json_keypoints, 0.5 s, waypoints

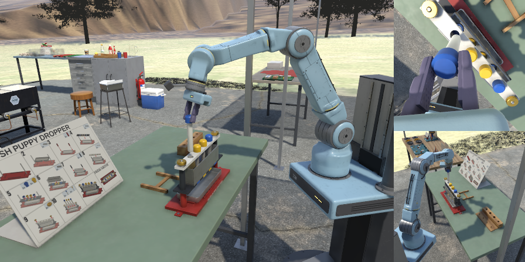R 656 52 307, 31 14 -94, 42 -91 0, 28. Camera 798 1012 596, -17 -93 -33, -98 19 -2
{"arm": {"points": [618.3, 34.9, 419.8, 645.6, 73.3, 306.9, 665.6, 30.2, 307.1]}}

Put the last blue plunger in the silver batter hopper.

{"arm": {"points": [620.1, 41.5, 412.2, 649.1, 76.8, 299.5, 665.7, 40.9, 299.4]}}
